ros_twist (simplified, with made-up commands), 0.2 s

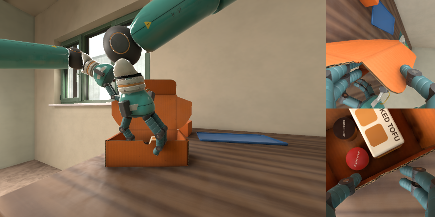R 476 50 64, 32 -13 -94, -39 -92 0, 61, tips 0 -40 146, 12 38 146, -12 38 146. L 602 121 232, 7 -87 -48, -6 -49 87, 60, tips 0 40 146, 12 -36 146, -12 -38 146. Base. Head 0 0. Camera 182 0 161, 100 0 0, 0 -100 0

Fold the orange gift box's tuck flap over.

right_twist: {linear: {x: 0.000, y: 0.000, z: 0.000}, angular: {x: 0.00, y: 0.00, z: 0.00}}
right_gripper: {position: 0.060}
right_thumb: {thumb_x: 0.000, thumb_y: 0.003, thumb_z: -0.005}
right_index: {index_x: 0.000, index_y: 0.000, index_z: 0.000}
right_middle: {middle_x: 0.000, middle_y: 0.000, middle_z: 0.000}
left_twist: {linear: {x: -0.026, y: -0.004, z: -0.030}, angular: {x: 0.04, y: -0.61, z: 0.00}}
left_gripper: {position: 0.058}
left_thumb: {thumb_x: 0.000, thumb_y: -0.005, thumb_z: 0.001}
left_index: {index_x: 0.000, index_y: 0.000, index_z: 0.000}
left_middle: {middle_x: 0.000, middle_y: 0.000, middle_z: 0.000}
cmd_vel: {linear: {x: 0.000, y: 0.000}, angular: {z: 0.00}}
head: {pan: 0.00, tilt: 0.00}
